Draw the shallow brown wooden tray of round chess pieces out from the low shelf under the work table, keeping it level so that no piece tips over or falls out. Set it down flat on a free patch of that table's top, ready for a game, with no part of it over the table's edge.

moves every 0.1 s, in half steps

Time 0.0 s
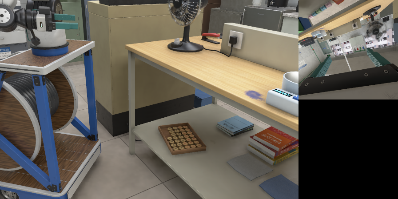C525 R434541499595507532469491595110

hold
R504502502497500502500
R511504505493498504500
R522508507488494508500
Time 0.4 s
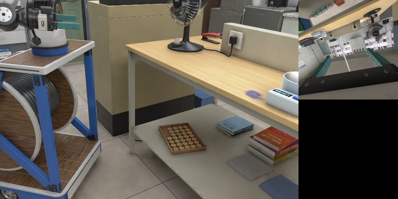C525 R436542500594510533468493594110

R531516510482492512500
R538520513477492516500
R543520514472490516497
R546522515472490516500
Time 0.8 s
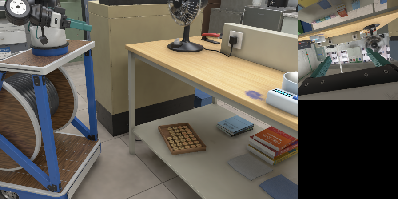C525 R443546502590525536462505592110

R546522515472490519489
R544522516472490519500
R543522514471488517482
R542524513471488517500
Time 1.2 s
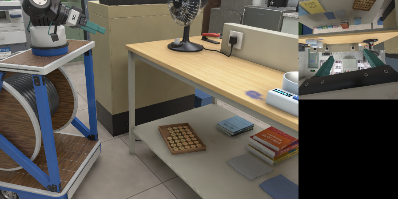C525 R455552506581547535451520585092

R543524514471490517493
R543526514471490517500
R541526514470488516492
R539526515470488516500
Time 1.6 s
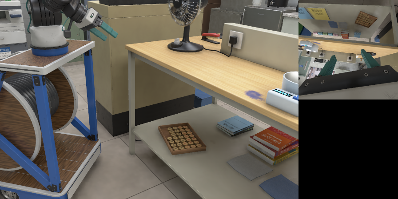C525 R465558509570565529440532574077

R539528515472488516493
R539530515472488516500
R538530513470488516492
R538530513468488514500
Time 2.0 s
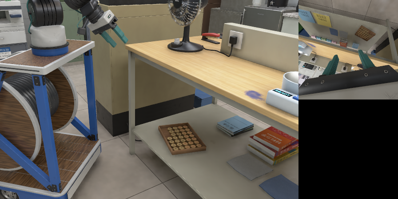C525 R473564512559578519429539559062

R539532515471486515492
R539536515471486515500
R539536515469486511492
R539538515469486511500
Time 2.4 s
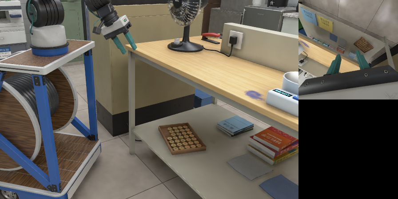C525 R482573515549587505420543541046

R537542516472486512492
R538546518471484510500
R538552518471482510491
R537556519471482510500
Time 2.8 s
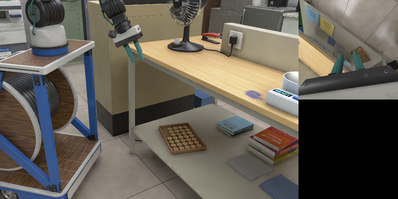C525 R491584519542591491412543520029

R535560520471482510491
R532562522472482509500
R532566522473480511493
R530570523475478510500
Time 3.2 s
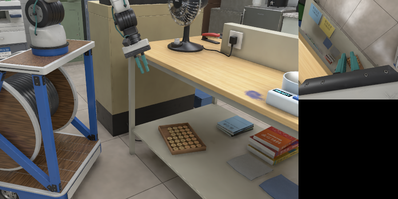C525 R498599524536590477407537498013

R530574523476476507500
R528578524476474507500
R527582525478474507500
R526586524480472506500
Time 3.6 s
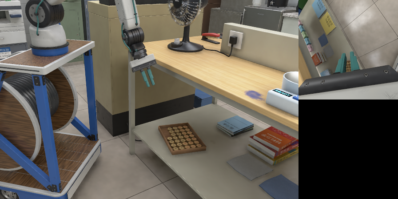C525 R505617529537588469408529473013

R524590525482470505500
R523592528485468503500
R522596529487468502500
R522598529488466501500
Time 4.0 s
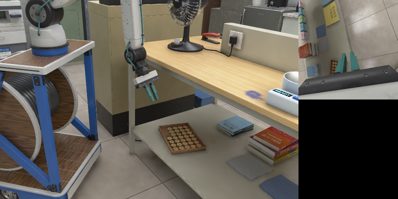C525 R510639535542585468417522448013

R520598530490466499500
R520596530490466499500
R519596528492466498500
R517596529493466497500
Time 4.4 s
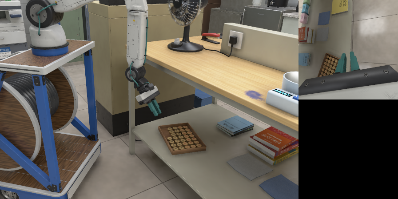C525 R514660542550583475434518427013

R518594531493464497500
R518592531495464496500
R517592532494464494500
R518592534494466494500
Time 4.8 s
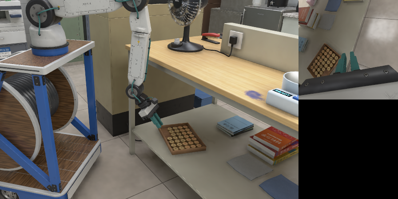C525 R519682549558580485457515411013

R519592535494466494500
R520588537496464493500
R521586539496464493500
R522584540494466494500
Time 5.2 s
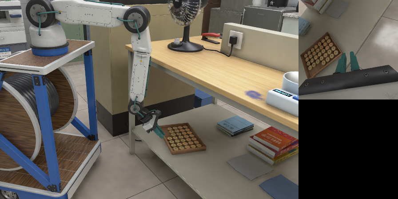C525 R523702558564577499484512402013

R526582543494466494500
R530580545492466496500
R534578547489466495500
R539568546489468495500
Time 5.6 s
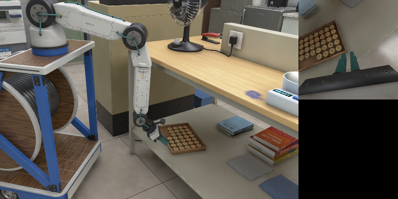C525 R530720569566575511510505401013

R538554542491474497500
R532538534493480497500
R524524525496486498500
R513512513497494499500
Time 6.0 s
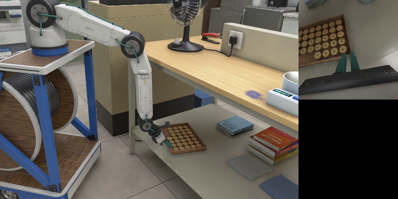C525 R537728575565574516524500403013

hold
hold
hold
hold
R512506497499500503500
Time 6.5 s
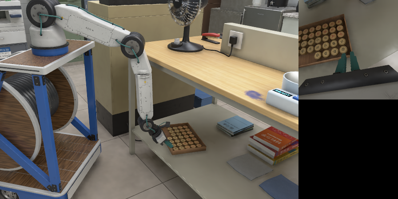C525 R537728575565574516524500403013

R525512495497498507500
R533516495498498508500
R538518496498500508500
R537518497
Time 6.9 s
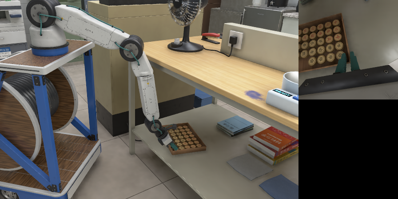C525 R545732574560578515524500403013

R533518502499500503500
R532516505
R531516506
R531514506
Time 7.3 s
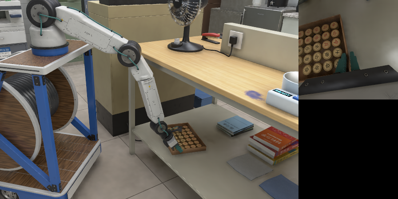C525 R552736575560579515524500403013

R528516505
R526514507
R523514506
R518512505
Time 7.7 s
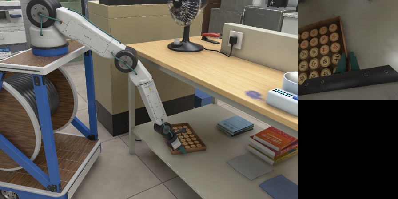C525 R558739577560579515524500403013

R511506502
R506502501
hold
hold
R500500500500500500487
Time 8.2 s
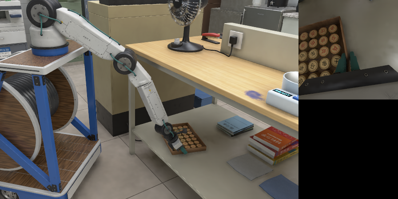C525 R559740577560579515524500403013

hold
hold
hold
hold
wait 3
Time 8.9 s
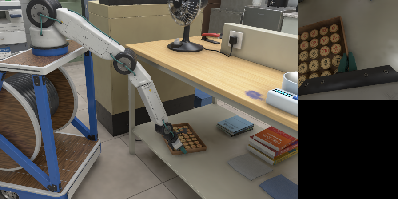C525 R559740577560579515525500403005

R499494498503500501500
R499490498506500501500
R499486496
R497484492
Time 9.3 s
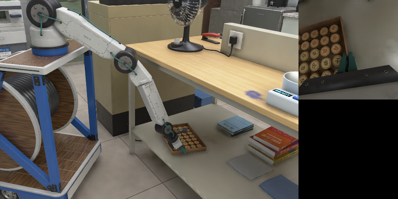C525 R559738576559579516525501403005

R496486491
R493490493
R494490494507500500500
R496492498509500499500
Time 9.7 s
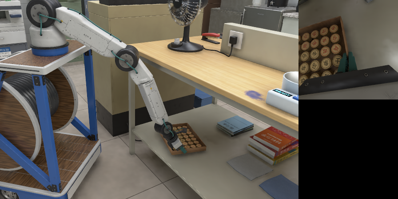C525 R558737574559579517525502403005

R498494501
hold
hold
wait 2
R498494501507500500500
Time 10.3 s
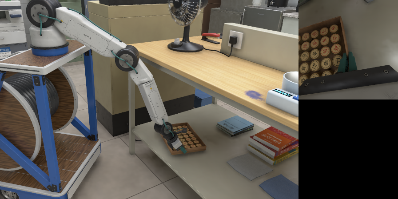C525 R558737574559579517525502403005

hold
hold
hold
R494490492504504499500
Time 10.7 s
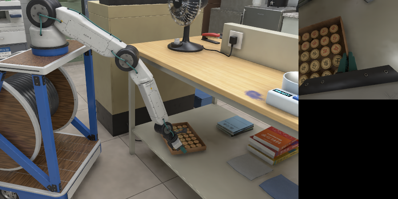C525 R558737574559579518525503403005

R488482479504506499500
R481472462504506499500
R478464450504510499500
R472454437504514499500
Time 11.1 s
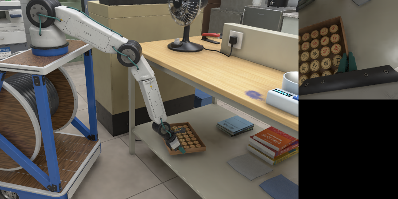C525 R554731566560579514519503402005

R467446426504516499500
R462440419504518499500
R462436419504520499500
R461434420504522499500
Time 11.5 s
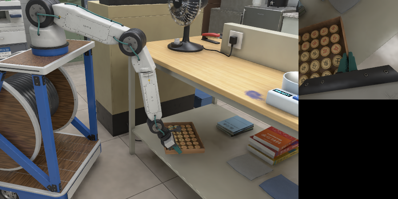C525 R546719548562578506506503400005

R459434421504522499500
R457434423504522499500
R459430424504522499500
R457430425504524499500
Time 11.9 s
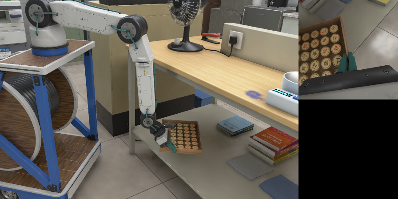C525 R537704531561579495489503401005

R456430428504524499500
R455428429504524499500
R455426429503524498500
R456426431503524498500
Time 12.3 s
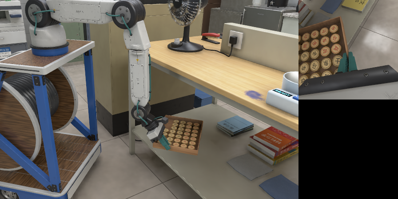C525 R526689514559579484471503404005

R455426434503524498500
R452424433503524498500
R452424433503524498500
R454422435503524498500
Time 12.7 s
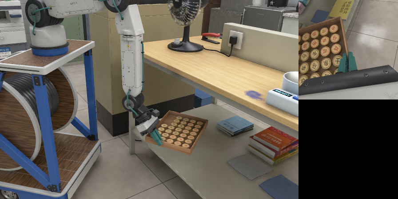C525 R517674501555579475456502410005

R453422438503526498500
R453420438503526498500
R453420440502524496500
R453418440502522496500
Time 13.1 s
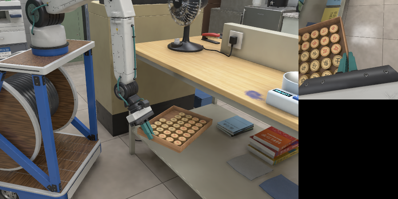C525 R505655485548580463437502422005

R453418440502522496500
R454416442502524496500
R456414445502524496500
R457412447502522496500
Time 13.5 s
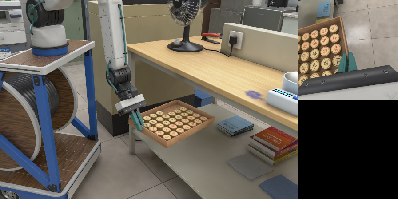C525 R494637472540580455425501434005

R458410449502520496500
R463406452501520494500
R468402456501518494500
R477398462501516494500
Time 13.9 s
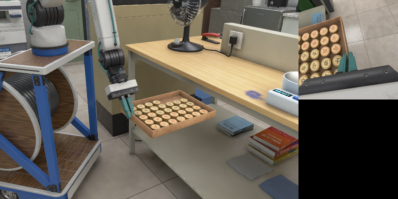C525 R485617462533580450416501446005

R485394467501514494500
R504394481501512494500
R522396497501508494500
R546410515
